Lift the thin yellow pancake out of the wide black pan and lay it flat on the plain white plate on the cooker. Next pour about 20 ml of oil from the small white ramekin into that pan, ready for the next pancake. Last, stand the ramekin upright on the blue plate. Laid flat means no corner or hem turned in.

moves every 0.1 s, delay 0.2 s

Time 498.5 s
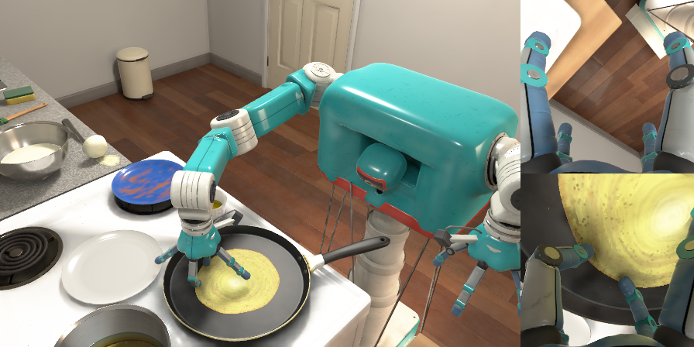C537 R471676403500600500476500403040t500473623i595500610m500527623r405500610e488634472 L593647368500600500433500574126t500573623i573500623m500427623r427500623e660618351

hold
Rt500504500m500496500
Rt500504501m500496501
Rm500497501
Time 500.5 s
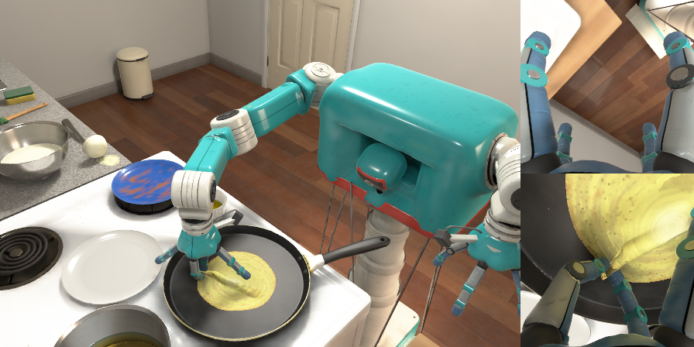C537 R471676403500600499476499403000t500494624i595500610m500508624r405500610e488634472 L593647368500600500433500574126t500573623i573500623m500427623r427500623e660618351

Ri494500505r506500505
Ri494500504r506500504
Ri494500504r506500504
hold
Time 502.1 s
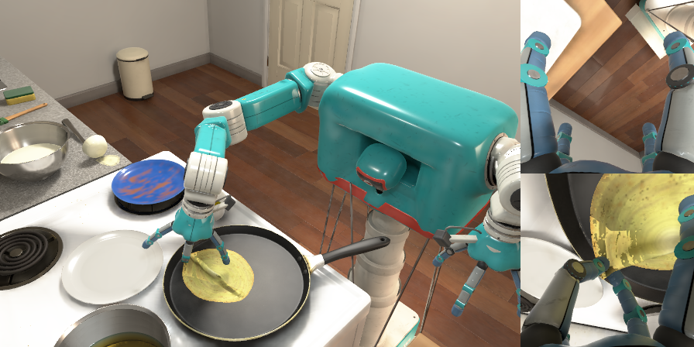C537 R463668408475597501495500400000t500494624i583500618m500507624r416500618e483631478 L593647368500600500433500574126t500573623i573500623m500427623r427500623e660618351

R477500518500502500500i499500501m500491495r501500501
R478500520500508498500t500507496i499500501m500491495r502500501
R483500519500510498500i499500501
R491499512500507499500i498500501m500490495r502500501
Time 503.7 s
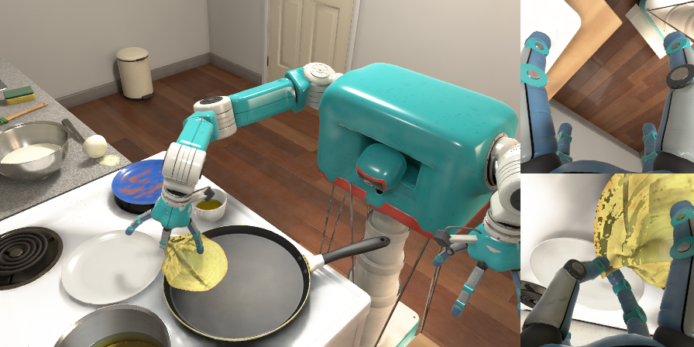C537 R450669419471596503491500400000t500494624i577500621m500507624r423500621e476632488 L593647368500600500433500574126t500573623i573500623m500427623r427500623e660618351

R483499499498498489500
R484498499495500490500i499500500
R487498499492503491500m500487492
R487498499490504492500t500510494r501500500
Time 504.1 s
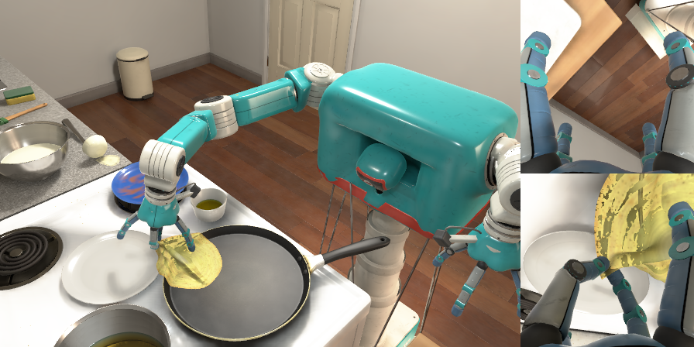C537 R444670419483599500494499400000t500494624i576500622m500507624r424500622e477631485 L593647368500600500433500574126t500573623i573500623m500427623r427500623e660618351

R488498499491505492500
R487498500492507493500
R487497502492508495500m500486492
R487498505493510497500
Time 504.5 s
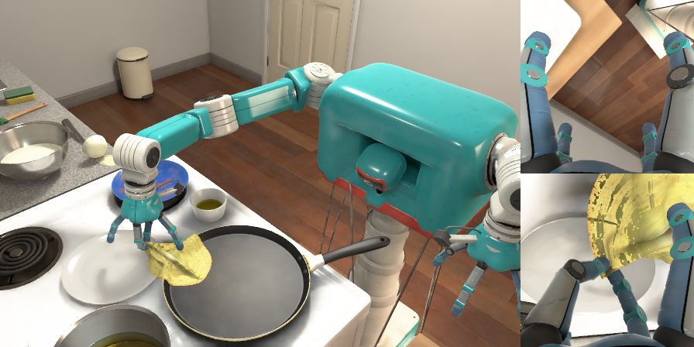C537 R440669418494599489489488401000t500494624i575500622m500507624r425500622e477630486 L593647368500600500433500574126t500573623i573500623m500427623r427500623e660618351

R487499506493511497500
R487499505494511497500
R487499505495512498500
R487500505497512500500
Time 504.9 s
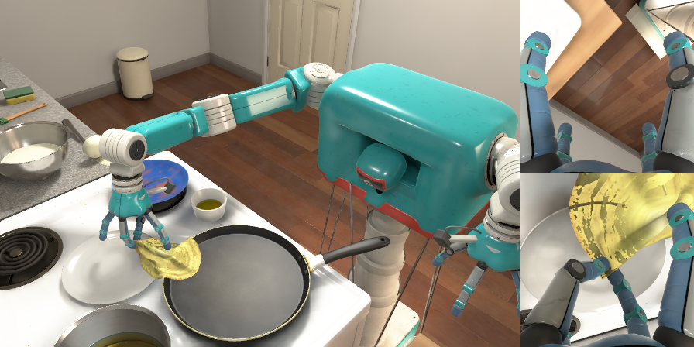C537 R433669419499597477472478406000t500494623i575500622m500508624r425500622e475631489 L593647368500600500433500574126t500573623i573500623m500427623r427500623e660618351

R488502504498511502500
R493501502499507502500
R498499501500503501500
hold
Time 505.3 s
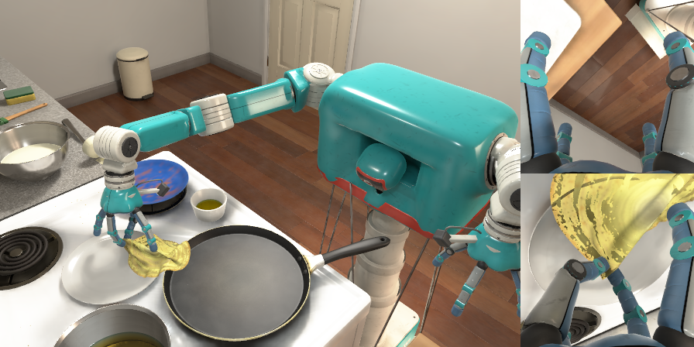C537 R427670421495596472457473414000t500494623i575500622m500508624r425500622e474632492 L593647368500600500433500574126t500573623i573500623m500427623r427500623e660618351

hold
hold
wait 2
R497500499499502502500
R492502498498505504500
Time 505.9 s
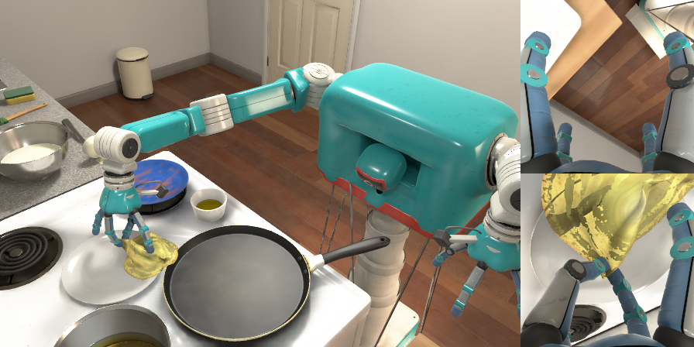C537 R427670421494596473455473415000t500494623i575500622m500508624r425500622e474633492 L593647368500600500433500574126t500573623i573500623m500427623r427500623e660618351

R488504498498507505500
R486505497497509505500
R485505497495509505500
R484505497493509505500
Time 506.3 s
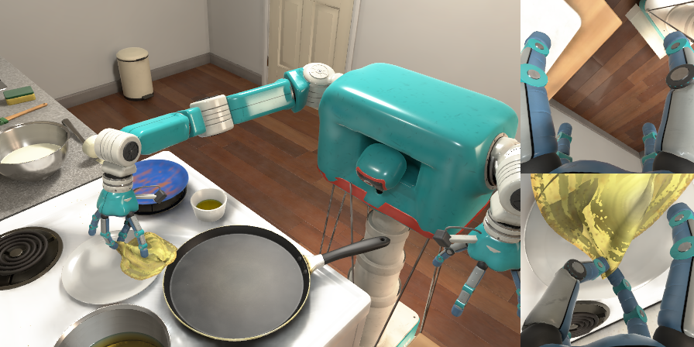C537 R423672420487595471451469419000t500494623i575500622m500508624r425500622e474633492 L593647368500600500433500574126t500573623i573500623m500427623r427500623e660618351

R483505497492509504500t500509495
R485505497492508504500
R486504496493507505500
R486503495493507505500e500504503
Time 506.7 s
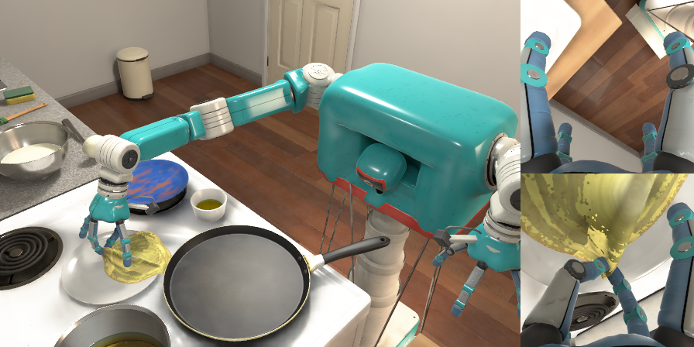C537 R416674419477591465443458429000t500494623i575500622m500508624r425500622e473636493 L593647368500600500433500574126t500573623i573500623m500427623r427500623e660618351

R487501495493507505500e499502502
R489500496494506505500
R492500497496505504500
R495500498497503503500
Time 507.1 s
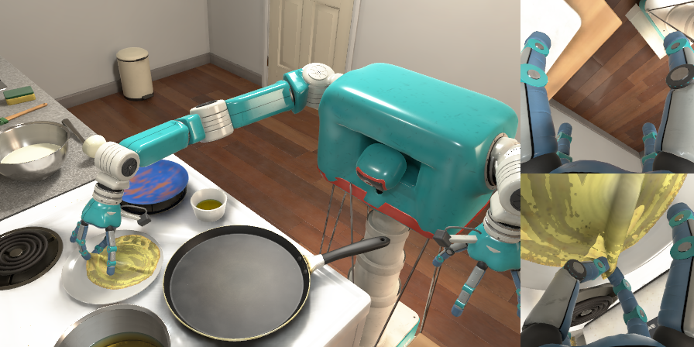C537 R409676417466585460440447440000t500494623i575500622m500508624r425500622e473638494 L593647368500600500433500574126t500573623i573500623m500427623r427500623e660618351

R497499499498502502500
hold
hold
hold
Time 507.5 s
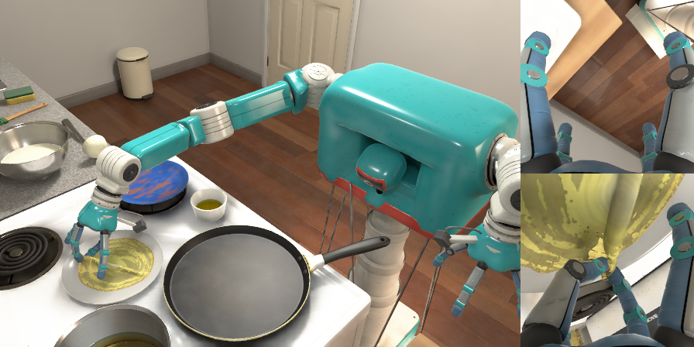C537 R406677416460581458439442446000t500494623i575500622m500508624r425500622e473639494 L593647368500600500433500574126t500573623i573500623m500427623r427500623e660618351

Rt500506496i502500499m500490494r498500499
Rt500491500i509500496m500506499r491500496
Rt500477500i516500491m500524500r484500491
Rt500469500i515500491m500530500r485500491
Rt500477500i513500491r489500492
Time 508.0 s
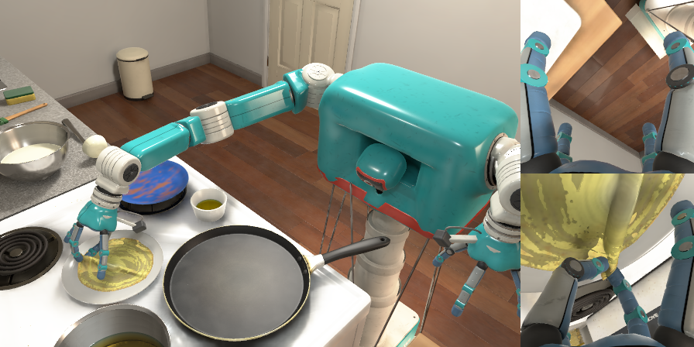C537 R406677415460581458439442446001t500493623i578500621m500507623r422500621e473639494 L593647368500600500433500574126t500573623i573500623m500427623r427500623e660618351

Rt500484500r492500494
Rt500487501
Rt500486501i503500497
Rt500486502
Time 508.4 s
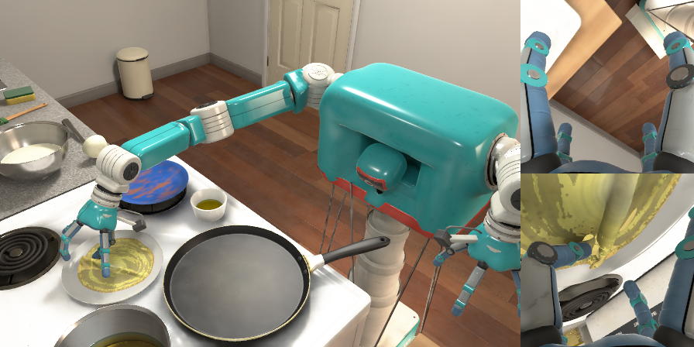C537 R406676415460581457439441446053t500470621i594500611m500536623r405500610e473639494 L593647368500600500433500574126t500573623i573500623m500427623r427500623e660618351

Rt500486502
Rt500486502i503500497
Rt500485502
R500503501t500485503
R500503501t500485503
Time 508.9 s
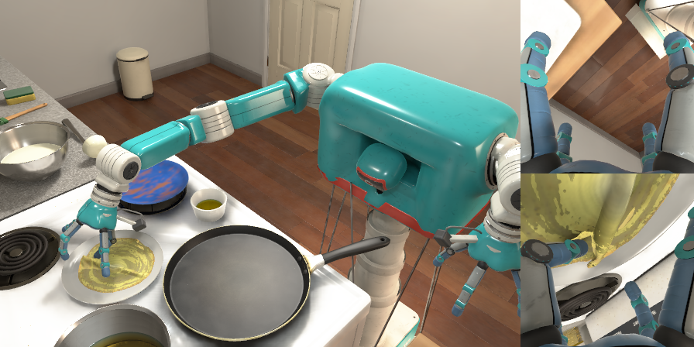C537 R406675415460581457439441446058t500466621i594500610m500537623r404500609e473638494 L593647368500600500433500574126t500573623i573500623m500427623r427500623e660618351

R500503501t500485503
R500502502
R501501502
R501500502
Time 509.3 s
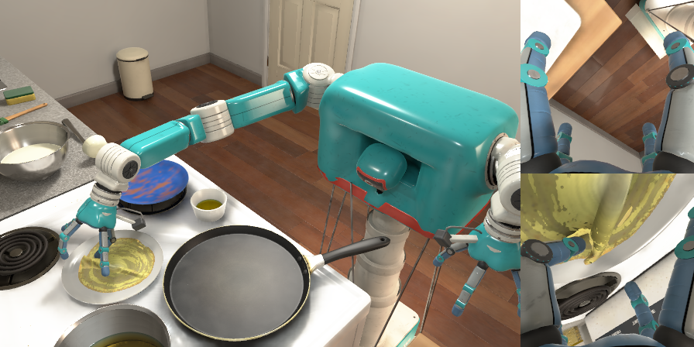C537 R406674415460581457439441446061t500463623i594500610m500537623r404500609e473638493 L593647368500600500433500574126t500573623i573500623m500427623r427500623e660618351

R501496502
R502490503t500491500
R505482504t500495500
R509473506t500505499
